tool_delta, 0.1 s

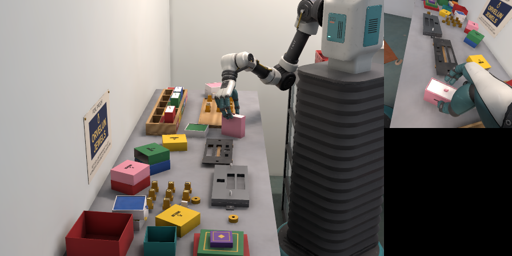R 167 645 1969, 26 95 -18, -56 0 -83, 48, tips 15 17 124, 23 79 125, 6 80 125, -10 40 66, -21 39 59. Base. Camera 738, 0 34 94, 100 0 0

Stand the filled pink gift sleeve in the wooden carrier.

R497500509500500500504t500497500i500501501m500500501r500500501l500500501 B500500500
